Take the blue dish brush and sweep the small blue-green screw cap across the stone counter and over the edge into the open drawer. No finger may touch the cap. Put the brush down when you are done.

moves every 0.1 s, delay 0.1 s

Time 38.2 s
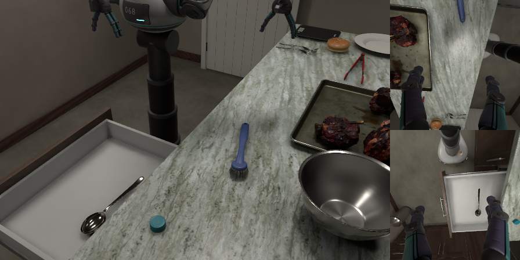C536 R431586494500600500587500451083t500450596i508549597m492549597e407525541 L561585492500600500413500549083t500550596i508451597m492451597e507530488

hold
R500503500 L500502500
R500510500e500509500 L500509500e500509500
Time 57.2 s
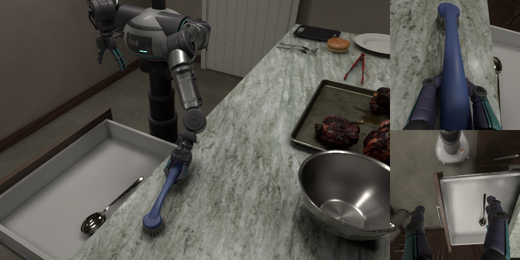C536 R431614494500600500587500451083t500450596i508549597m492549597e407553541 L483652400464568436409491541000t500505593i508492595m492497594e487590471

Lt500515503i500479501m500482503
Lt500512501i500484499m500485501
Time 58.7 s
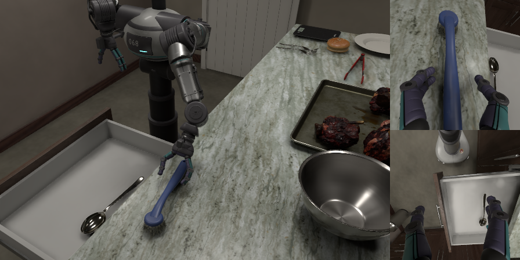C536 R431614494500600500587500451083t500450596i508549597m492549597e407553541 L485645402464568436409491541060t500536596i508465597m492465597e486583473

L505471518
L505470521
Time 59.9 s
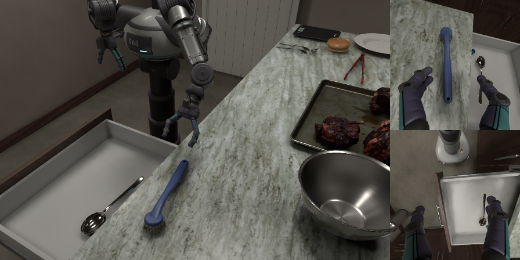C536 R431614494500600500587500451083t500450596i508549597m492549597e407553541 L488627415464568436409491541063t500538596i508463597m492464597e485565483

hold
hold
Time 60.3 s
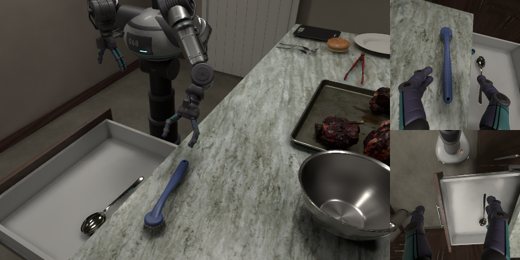C536 R431614494500600500587500451083t500450596i508549597m492549597e407553541 L488627415464568436409491541063t500538596i508463597m492464597e485565483

done
